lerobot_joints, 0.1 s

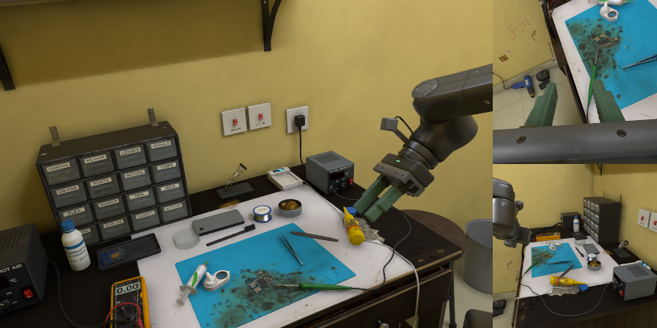R joints -60 1 110 57 63 101, 100 337 179, -52 59 -62, 84 50 -23, 42. Torso joints 294. Camera -535 292 569, 83 38 -41, 37 -92 -9
{"j1.pos": -60.4, "j2.pos": 1.1, "j3.pos": 110.1, "j4.pos": 57.1, "j5.pos": 62.6, "j6.pos": 100.6, "grip.pos": 38, "t1.pos": 293.7}

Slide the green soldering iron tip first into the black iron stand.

{"j1.pos": -77.4, "j2.pos": 1.6, "j3.pos": 113.1, "j4.pos": 43.9, "j5.pos": 43.8, "j6.pos": 120.3, "grip.pos": 38, "t1.pos": 293.6}
